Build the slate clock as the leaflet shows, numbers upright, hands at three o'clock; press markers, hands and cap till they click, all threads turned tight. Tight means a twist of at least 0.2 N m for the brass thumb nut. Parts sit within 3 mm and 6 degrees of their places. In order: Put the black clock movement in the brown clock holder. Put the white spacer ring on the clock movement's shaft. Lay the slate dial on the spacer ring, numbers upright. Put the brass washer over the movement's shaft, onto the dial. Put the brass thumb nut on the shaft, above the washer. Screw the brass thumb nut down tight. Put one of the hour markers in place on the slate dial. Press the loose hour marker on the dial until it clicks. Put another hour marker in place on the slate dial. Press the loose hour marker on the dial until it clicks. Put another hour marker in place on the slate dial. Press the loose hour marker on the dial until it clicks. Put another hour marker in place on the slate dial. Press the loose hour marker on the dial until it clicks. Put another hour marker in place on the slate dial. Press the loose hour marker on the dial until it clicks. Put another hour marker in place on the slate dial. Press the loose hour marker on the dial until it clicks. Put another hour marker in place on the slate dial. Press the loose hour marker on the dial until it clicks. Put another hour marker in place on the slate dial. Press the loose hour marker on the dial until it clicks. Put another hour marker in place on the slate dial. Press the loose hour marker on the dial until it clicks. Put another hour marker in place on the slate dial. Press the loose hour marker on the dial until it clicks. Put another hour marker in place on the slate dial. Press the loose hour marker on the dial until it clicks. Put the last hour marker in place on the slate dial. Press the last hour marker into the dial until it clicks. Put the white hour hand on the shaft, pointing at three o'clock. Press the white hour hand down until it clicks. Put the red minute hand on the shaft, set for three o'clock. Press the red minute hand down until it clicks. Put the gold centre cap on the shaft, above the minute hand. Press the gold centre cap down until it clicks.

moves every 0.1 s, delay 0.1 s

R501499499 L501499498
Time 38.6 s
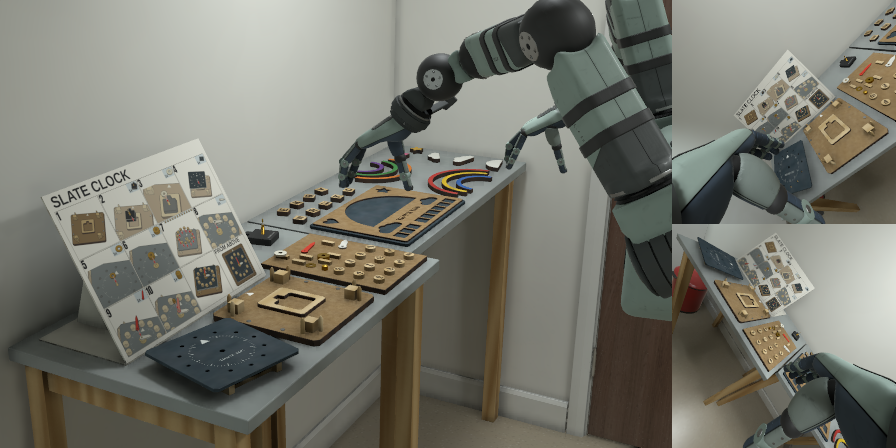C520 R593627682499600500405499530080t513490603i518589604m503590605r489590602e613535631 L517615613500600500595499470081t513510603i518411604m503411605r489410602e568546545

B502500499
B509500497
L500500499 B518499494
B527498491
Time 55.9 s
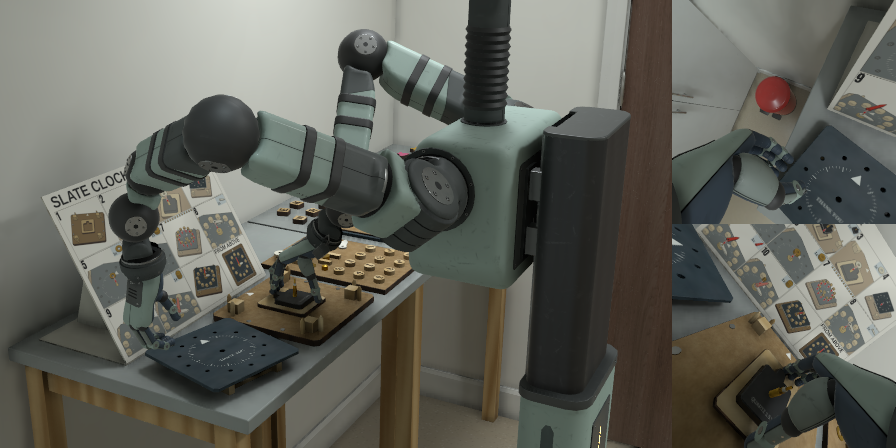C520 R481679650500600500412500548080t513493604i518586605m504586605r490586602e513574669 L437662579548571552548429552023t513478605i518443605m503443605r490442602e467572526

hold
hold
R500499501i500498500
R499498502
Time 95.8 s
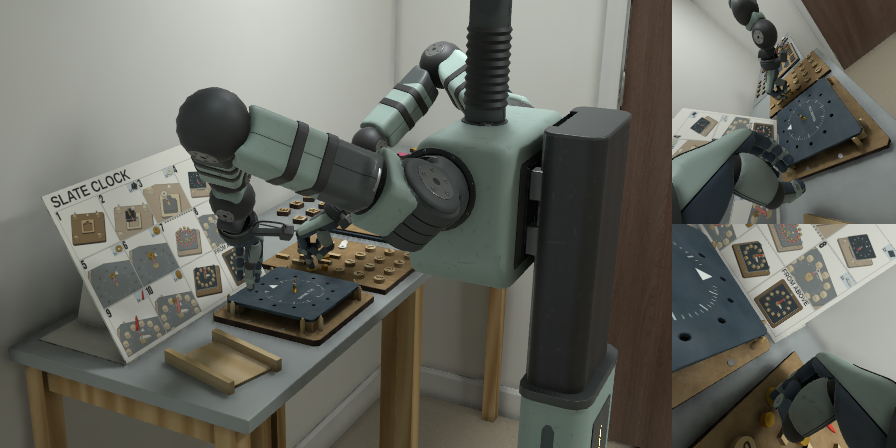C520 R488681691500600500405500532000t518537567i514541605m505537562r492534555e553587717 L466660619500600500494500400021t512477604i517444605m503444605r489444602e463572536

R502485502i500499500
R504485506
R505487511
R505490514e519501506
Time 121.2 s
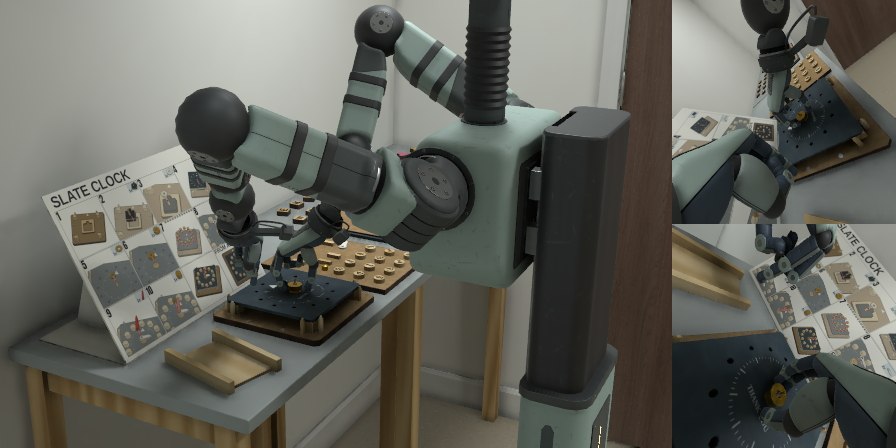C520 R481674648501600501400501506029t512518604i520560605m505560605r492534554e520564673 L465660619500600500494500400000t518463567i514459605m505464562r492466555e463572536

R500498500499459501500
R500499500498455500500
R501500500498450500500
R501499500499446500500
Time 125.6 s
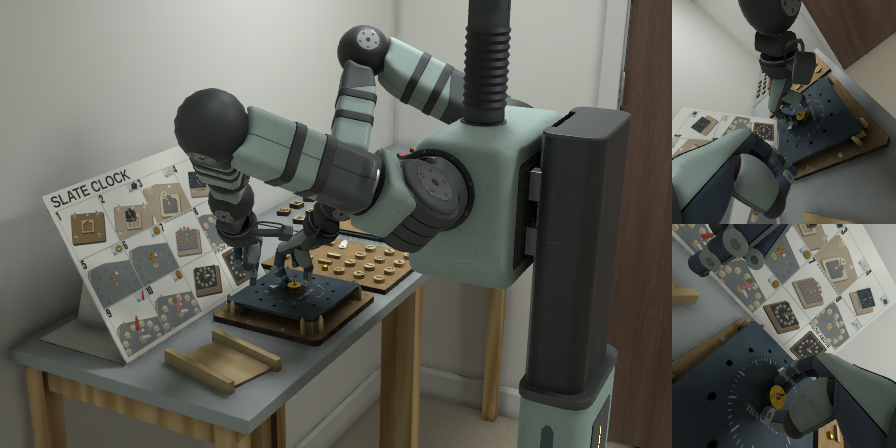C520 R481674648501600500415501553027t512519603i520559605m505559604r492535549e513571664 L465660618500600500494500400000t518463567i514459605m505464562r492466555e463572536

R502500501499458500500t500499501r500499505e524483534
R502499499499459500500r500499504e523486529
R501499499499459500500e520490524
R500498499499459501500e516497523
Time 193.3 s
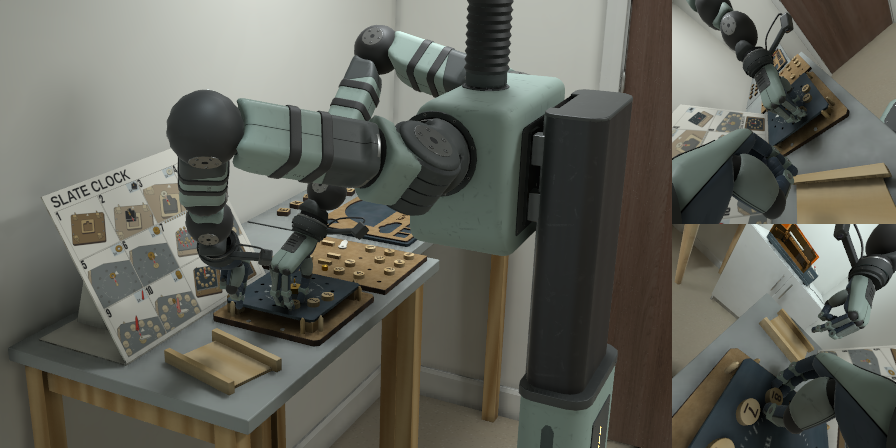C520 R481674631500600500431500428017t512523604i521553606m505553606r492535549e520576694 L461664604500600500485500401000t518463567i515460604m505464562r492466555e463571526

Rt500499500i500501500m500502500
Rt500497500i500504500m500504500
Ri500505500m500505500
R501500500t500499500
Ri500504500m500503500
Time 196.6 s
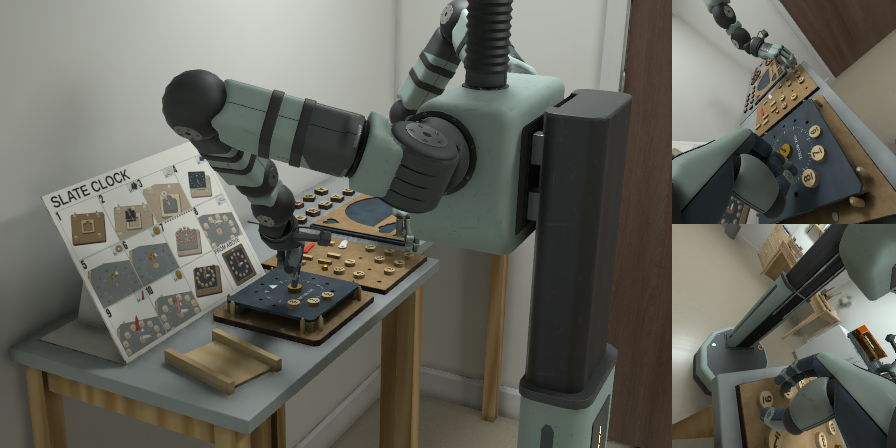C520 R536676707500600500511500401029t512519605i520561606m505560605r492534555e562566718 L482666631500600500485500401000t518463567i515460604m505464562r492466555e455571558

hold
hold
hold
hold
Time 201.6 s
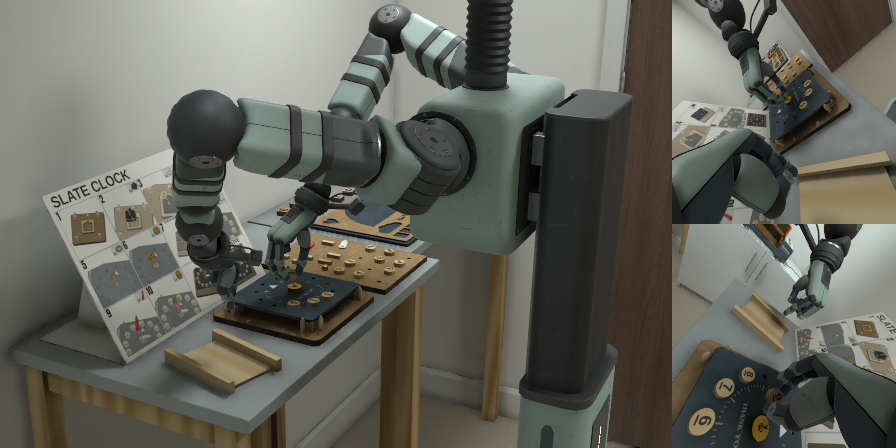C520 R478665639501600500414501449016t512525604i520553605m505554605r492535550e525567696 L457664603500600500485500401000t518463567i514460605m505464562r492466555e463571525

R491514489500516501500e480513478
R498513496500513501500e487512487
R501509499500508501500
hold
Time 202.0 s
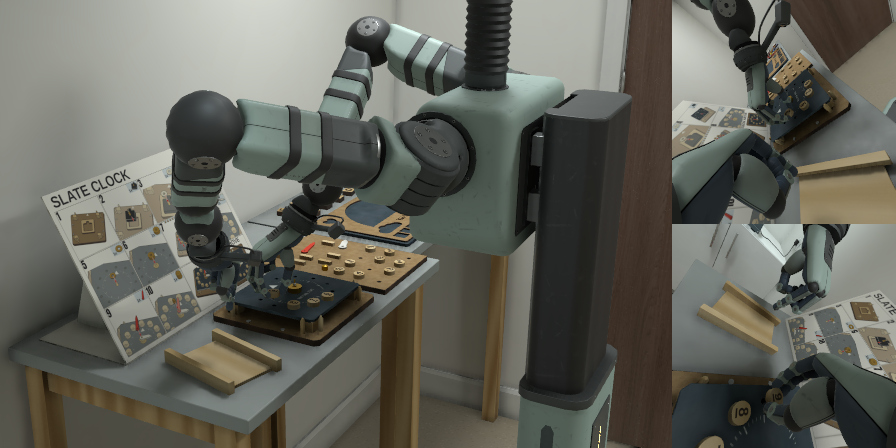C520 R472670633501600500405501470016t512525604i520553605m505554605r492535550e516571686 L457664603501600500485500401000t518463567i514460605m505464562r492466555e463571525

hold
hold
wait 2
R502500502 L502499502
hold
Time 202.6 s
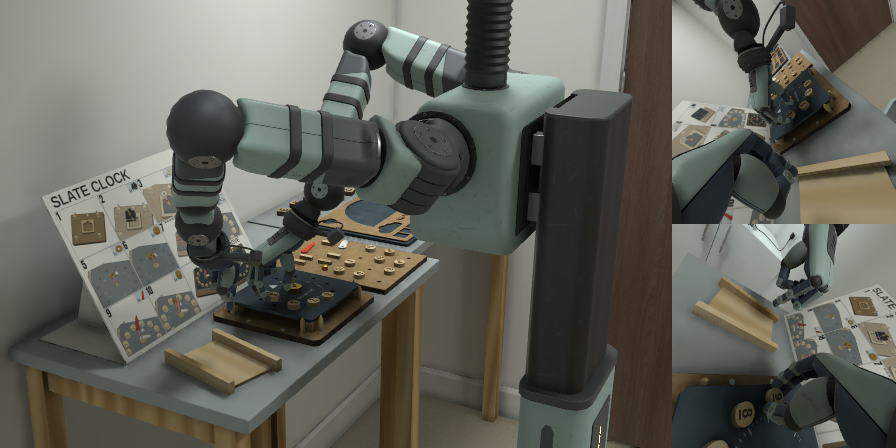C520 R472671633500600500404500472016t512525604i520553605m505554605r492535550e515572685 L457664603500600500485500401000t518463567i514460605m505464562r492466555e463571525

hold
R502499500
R502499500
hold
R501501500500502500500
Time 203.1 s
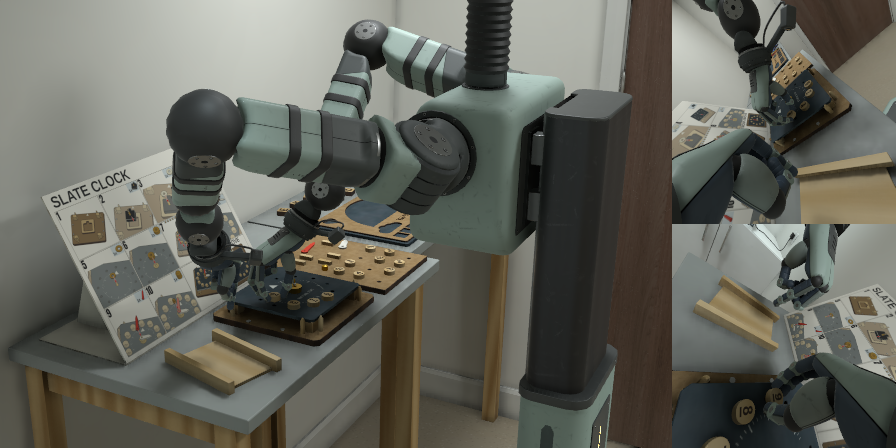C520 R473671633500600500404500472016t512525604i520553605m505554605r492535550e516572685 L457664603500600500485500401000t518463567i514460605m505464562r492466555e462571526

R502503499499503500500
R502504499499502501500
R502504500
R502503500
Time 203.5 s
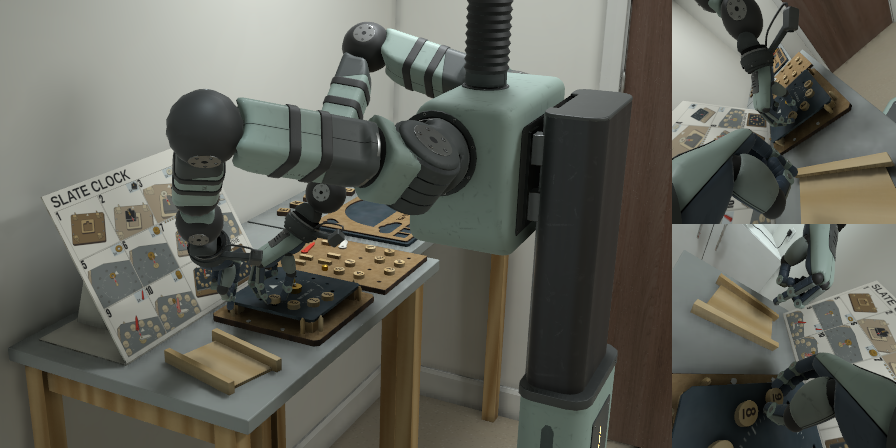C520 R473673633500600499403499475016t512525604i520553605m505554605r492535550e515573685 L457664603501600500485500401000t518463567i514460605m505464562r492466555e462571526

hold
hold
hold
R501501500
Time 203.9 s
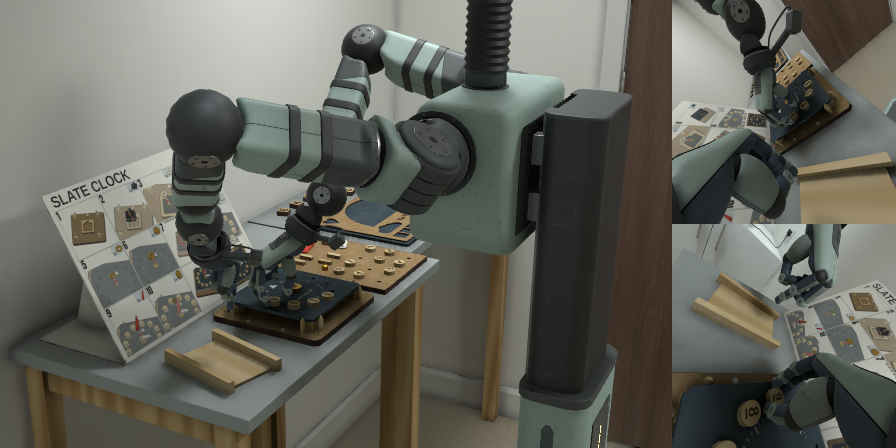C520 R473673633499600499403499475016t512525604i520553605m505554605r492535550e515574685 L457664603501600500485500401000t518463567i514460605m505464562r492466555e462571526

R501502500t501504499i500498499
Rt500501500i500499500m500499500
Rt500499500i500501500m500501500
hold
Rt500499500i500501500m500501500
Rt500499500i500502500m500501500
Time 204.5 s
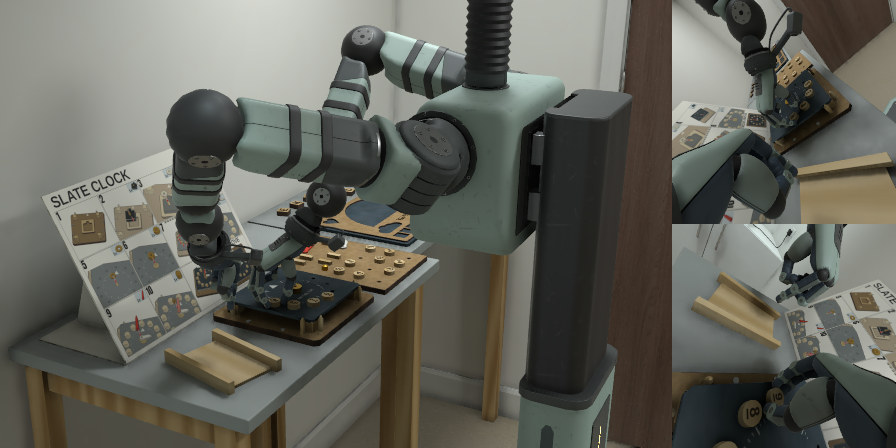C520 R473674633499600499403499475018t512524604i520554605m505555605r492535550e514574685 L457664603500600500485500401000t518463567i514460605m505464562r492466555e462571526

Rt500497500i500503500m500503500
Rt500496500
Rt500496500
Rt500496500m500500499
Rm500499500
R502496501
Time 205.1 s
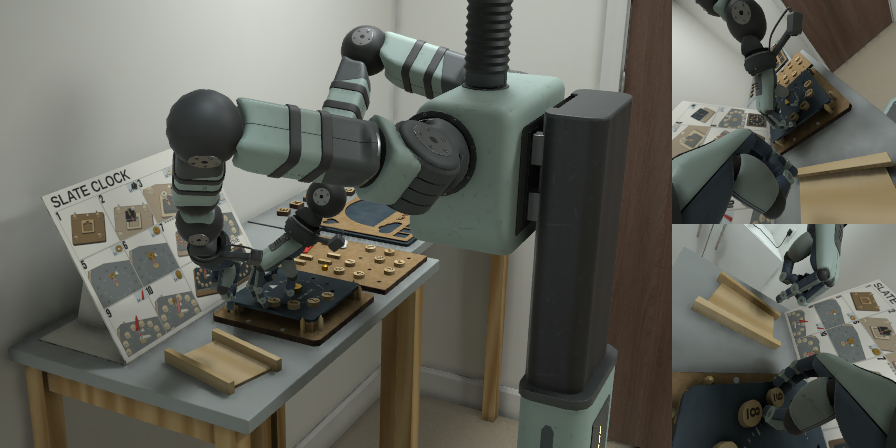C520 R473674633500600499403499475024t512520604i520557605m505558605r492535550e514574685 L457664603501600500485500401000t518463567i514460605m505464562r492466555e462571526

R502491501t501497500i500503500m500502500r500500501 L502499501
R501485501500499500500t501499500m500503500r500499503 L505499507
R503481504500497500500i500503500r500499504 L509499515
R509481515500490500500r500499504 L513499522
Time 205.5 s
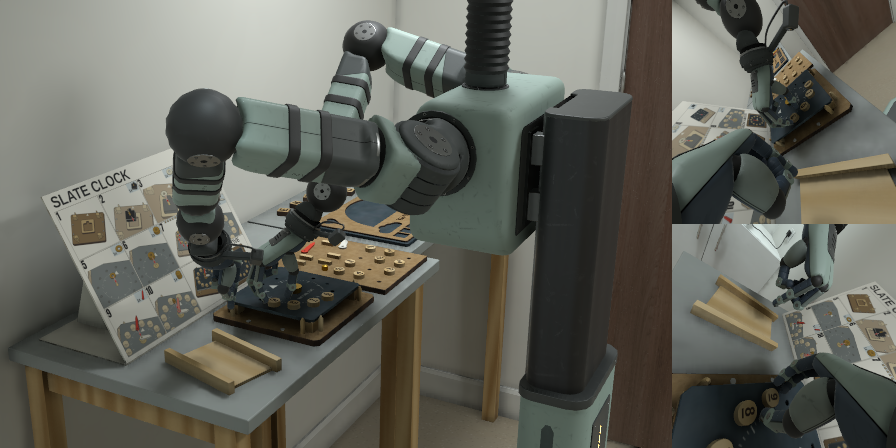C520 R473671633500600499403499475029t513517604i520559605m505559604r492534551e516571685 L458664604500600500485500401000t518463567i514460605m505464562r492466555e462570527

R515484527500484500500 L517499528
R521490538500481500500r500500502e539498544 L521499536500500501500
R526496544499481500500e544503544 L523499541
R527499546499481500500e545502537 L522500538
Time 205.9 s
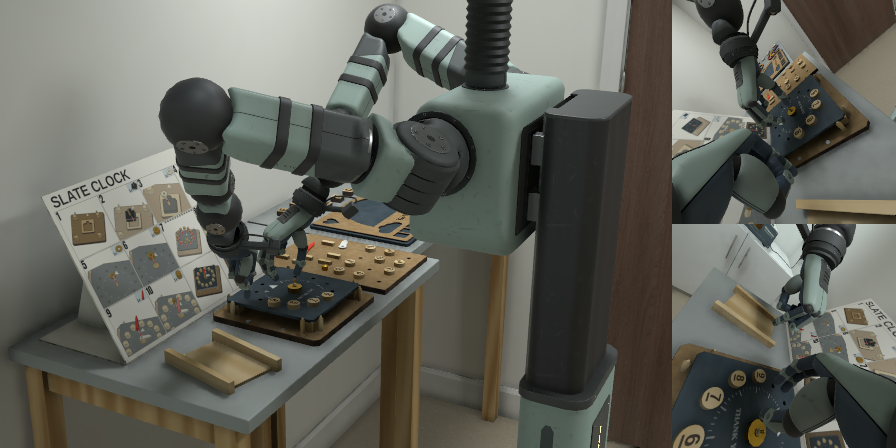C520 R478664644500600500411500455030t513518604i520560605m505560605r492534555e528567699 L464664616500600500485500401000t518463567i514460605m505464562r492466555e458569539

R526499546500481500500e544501530 L519501532501500500500
R526499545500481500500e541501523 L514505524
R526500545500481500500e536501517 L509508515
R525501545501480500500e530501512 L505505507
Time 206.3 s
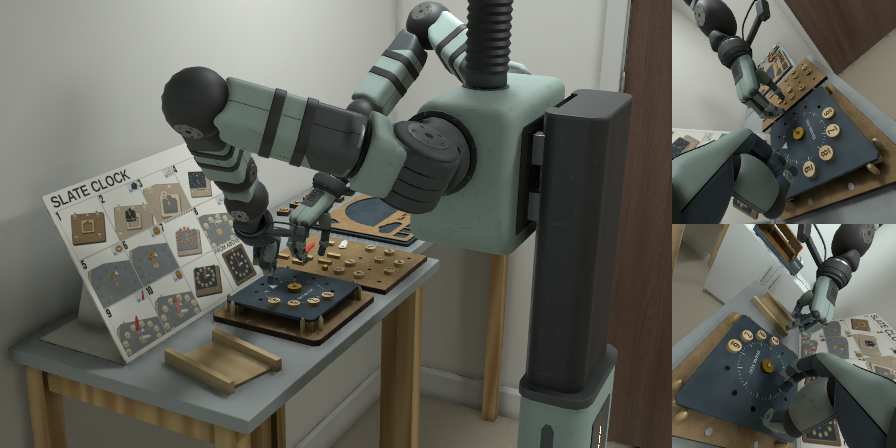C520 R489664665499600499427499432030t513518604i520560605m505560605r492534555e548567713 L472665631500600500485500401000t518463567i514460605m505464562r492466555e456570555

R524504545501480499500
R520513535500481499500 L501500499
R514521523500482500500
R507524512500484500500
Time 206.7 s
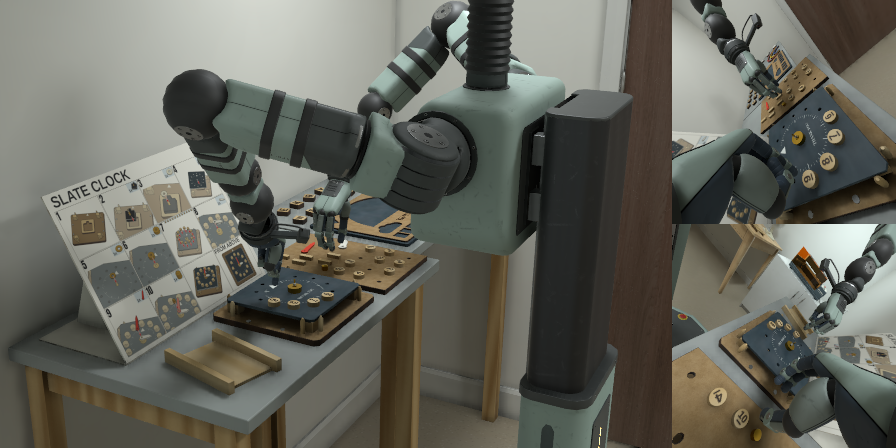C520 R499667684500600500450499413030t513518604i520560605m505560605r492534555e557568717 L474666633500600500485500401000t518463567i514460605m505464562r492466555e455571557

R503521504501486500500
R501511499501492500500
hold
R501499499
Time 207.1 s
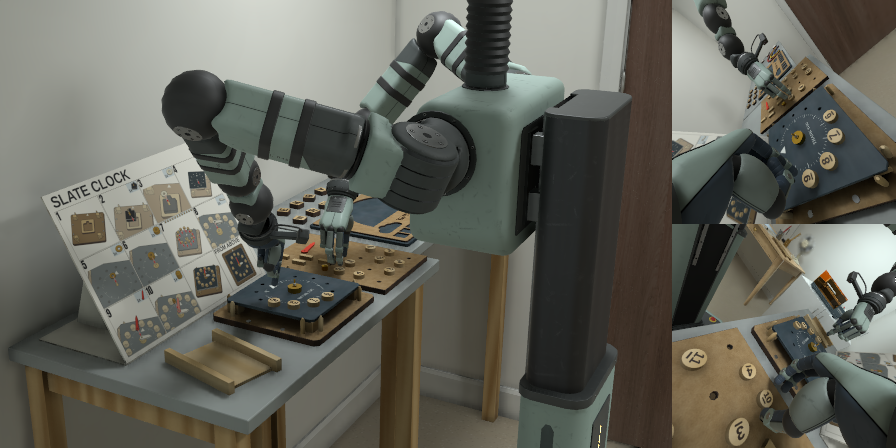C520 R501675687500600500468500405030t513518604i520560605m505560605r492534555e551572716 L473666633500600500485500401000t518463567i514460605m505464562r492466555e455571557

R501499499500500500500 L501499499
hold
R500500499
hold
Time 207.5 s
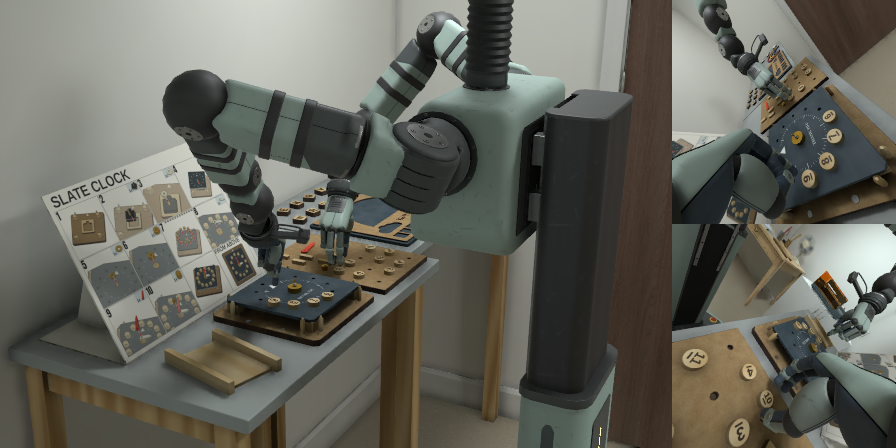C520 R501675687500600500468500405030t513518604i520560605m505560605r492534555e551572716 L473666633500600500485500401000t518463567i514460605m505464562r492466555e455571557

L500500498
hold
hold
hold
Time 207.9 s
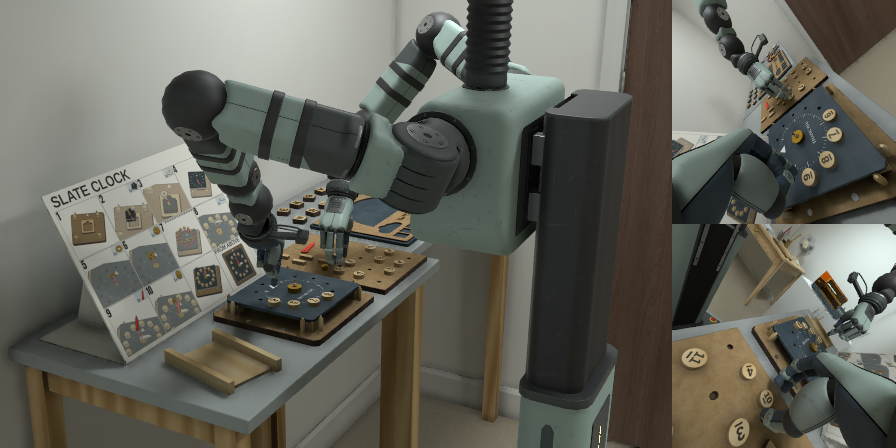C520 R501675687500600500468500405030t513518604i520560605m505560605r492534555e551572716 L473666633500600500485500401000t518463567i514460605m505464562r492466555e455571557

R500505498 L500508499
R500510497 L501517499
R500511497 L501517499
R500508499 L500512499500500500500
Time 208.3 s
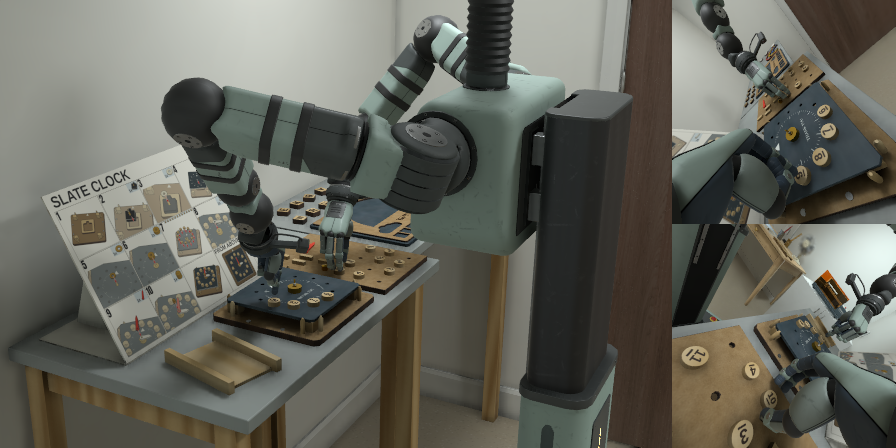C520 R501678686500600500468500405030t513518604i520560605m505560605r492534555e549574716 L473671633500600500485500401000t518463567i514460605m505464562r492466555e455574558

R501506500 L501510499
R501504499 L501510498
L500511497
Li499496501
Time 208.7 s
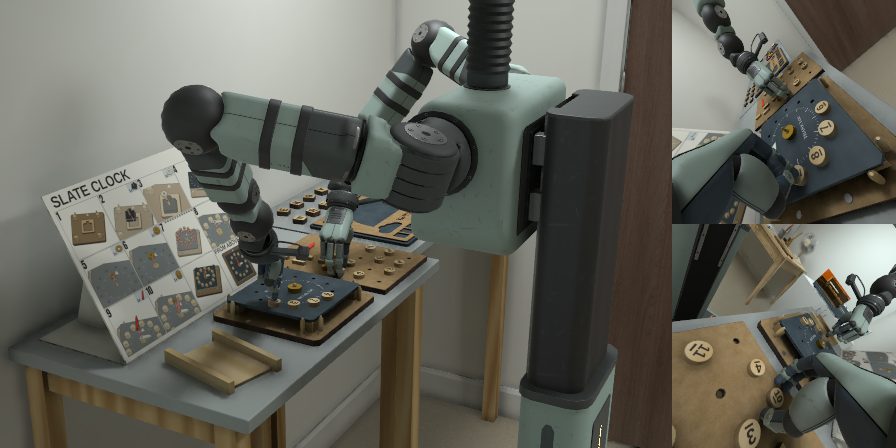C520 R501681686500600500468500405030t513518604i520560605m505560605r492534555e548576716 L473673634500600501485501401000t518463567i515464603m505464562r492466555e454576559

Rt500501500i500499500 Li499495502
Rt500505500i500496500m500496500 Li499493502
Rt500508500 Li499492503
Rt500504500i500496500 Li499493503
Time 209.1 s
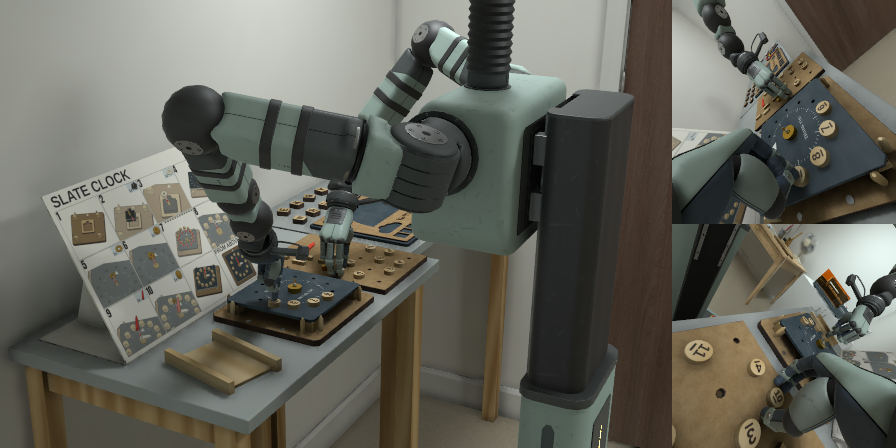C520 R501681686500600500468500405026t513519604i520558605m505558605r492534555e548576716 L473673634500600501485501401000t518463567i515465603m505464562r492466555e454577560

Rt500504500i500496500m500496500 Li499494502
Rt500503500i500496500 Li498491503
Ri500496500m500496500 Li498490503
Rt500501500i499500500m500501500 Li498489504
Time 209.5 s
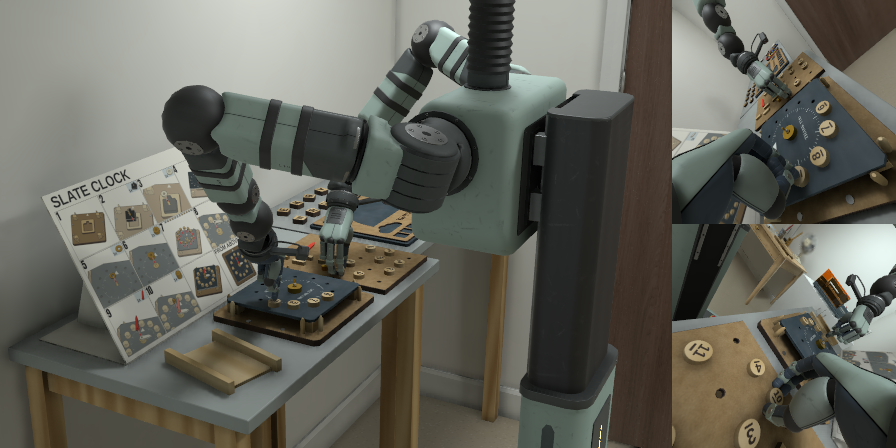C520 R501681686500600500468500405018t513524605i520554605m505555605r492534555e548576716 L473673634500600501485501401000t518463567i515464603m505464562r492466555e454577560

Rt500505498i499499499m500499499r500500499
Rt500506498i499499499r500500497
Ri500497499m500496499 L501508495
R500496500 L501502495
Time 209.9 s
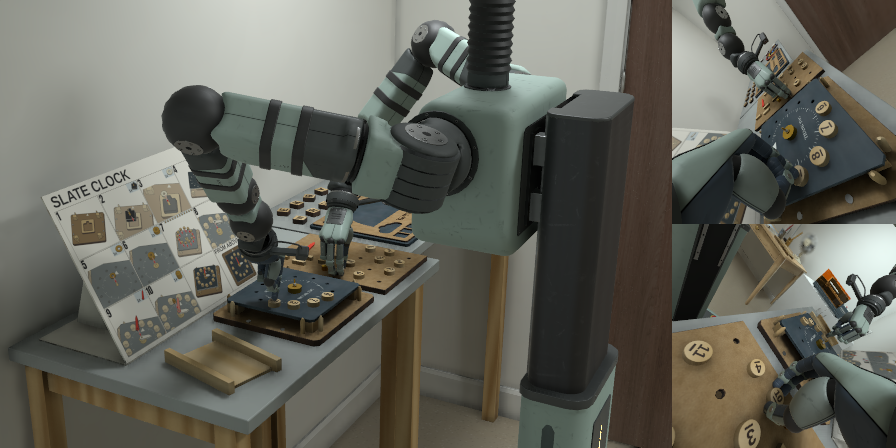C520 R501681686500600500468500405016t513525604i520554605m505555605r492534553e548576716 L473673634500600501485501401000t518463567i515463603m505464562r492466555e454577560

R500490499r500500498 L500495495i498490503
R500483499500503499500r500500498 L500486496i498491503
R500477499501506500500r500500498 L498479496i499497501e503486490
R499473495501511500500 L491479487i501504499e503488480
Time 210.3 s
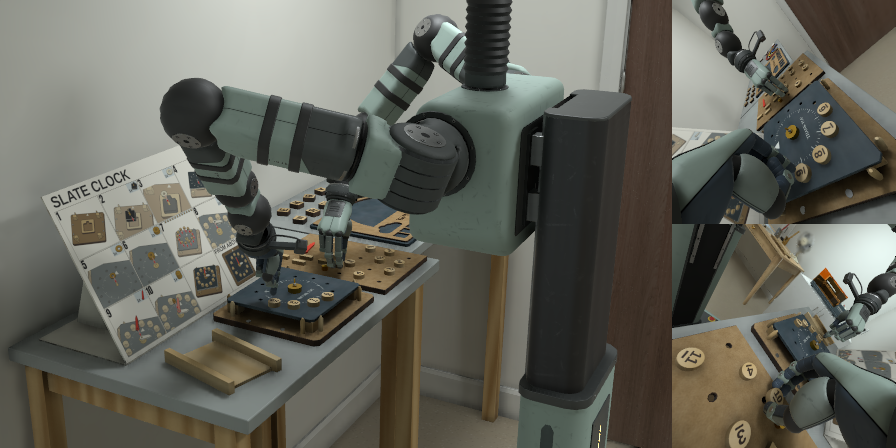C520 R500676687500600500465500406016t513525604i520553605m505554605r492534551e550573716 L473669632500600500485500401000t518463567i513452607m505464562r492466555e455574558

R496471490500516500500r500501499 L482482478i501507498e504491471
R489476483500518500500 L473490470
R483484477500519500500 L468497465
R480493474500519500500r499501499 L469499466
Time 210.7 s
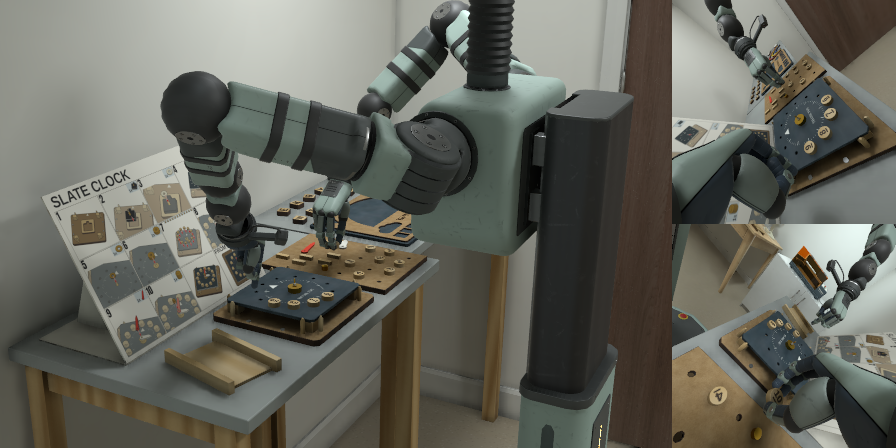C520 R497665681500600500444500417016t513525604i520553605m505554605r492535550e557567716 L464663622500600500485500401000t518463567i514459605m505464562r492466555e457570546

R480498473500518500500e484504496 L473500470
R481500473500518500500e479505494 L479500476
R481500473500519500500e475502491 L484499482
R481499472501519500500e472501487 L492500490
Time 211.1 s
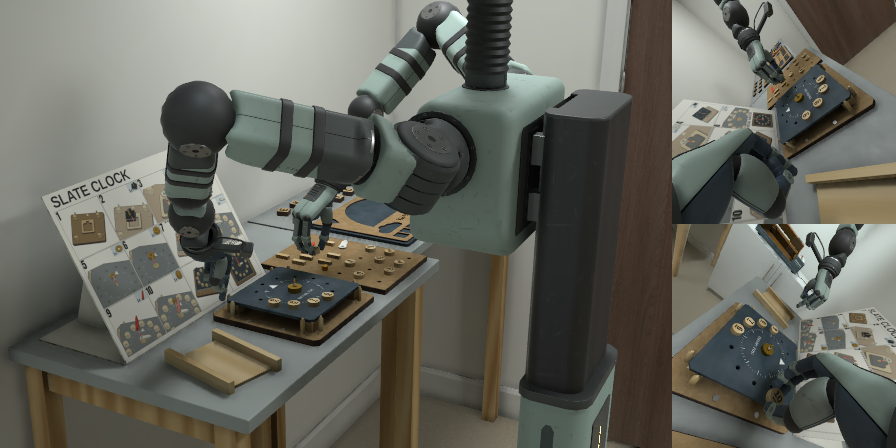C520 R488664669501600500423500436016t513525604i520553605m505554605r491535549e551567714 L452663610500600500485500401000t518463567i514459605m505464562r492466555e459570534

R481499472501519501500e470501484
R481500473500519501500e467499479
R480500473500518500500e465497474
R481499473500518500500e465498470
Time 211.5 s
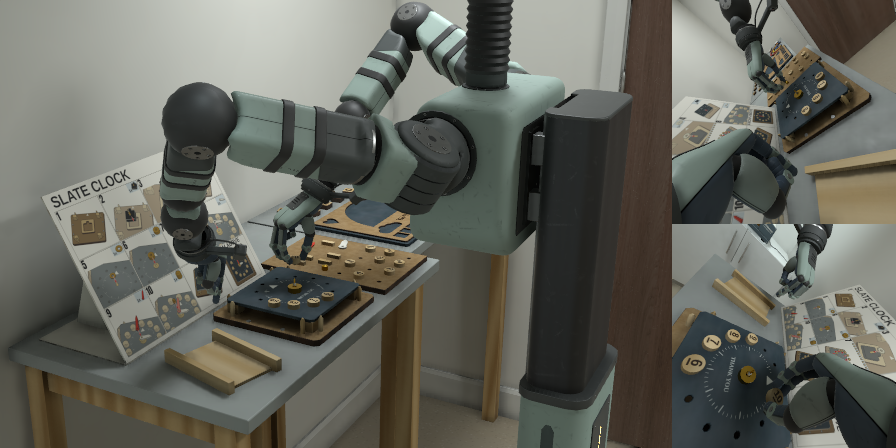C520 R479664657501600500408501461016t513525604i520553605m505554605r491535549e538567707 L451664609500600500485500401000t518463567i514459605m505464562r492466555e460570532

R481499473500519501500e465498466
R480501473500519501500e465500462
R481503474500519500500e467504459
R485508478500519500500e471509461
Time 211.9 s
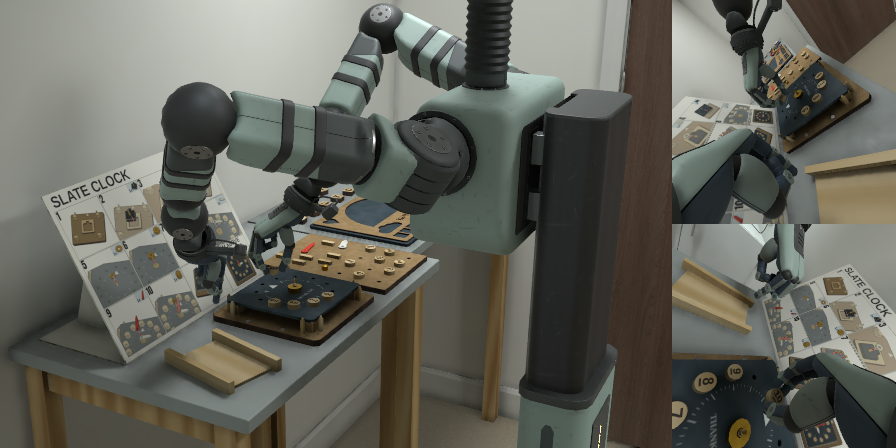C520 R470665645500600500401500488016t513525604i520553605m505554605r491535549e523566692 L451664609500600500485500401000t518463567i514459605m505464562r492466555e460570532

R490513483500519500500e475514465
R495514491500516501500e482515474
R499512498501511501500e489513484
R501506501500506500500
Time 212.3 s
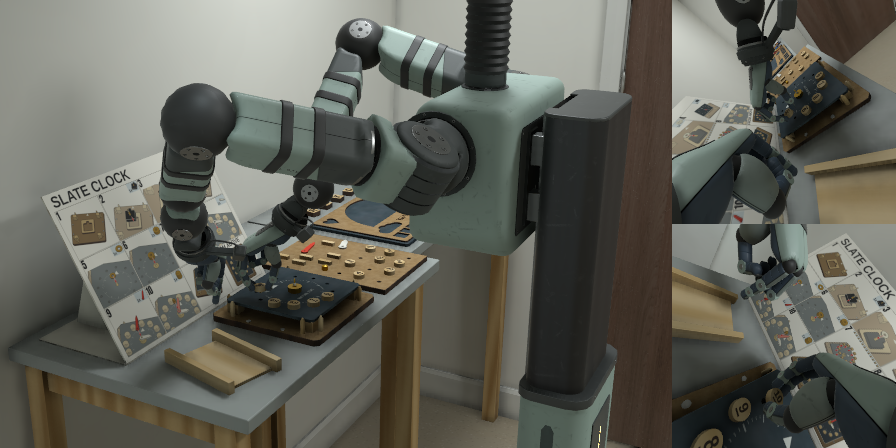C520 R466670639500600500401500513016t513525604i520553605m505554605r491535549e512570677 L451664608500600500485500401000t518463567i514459605m505464562r492466555e460570532

R502501500500502500500
hold
L501499500
hold
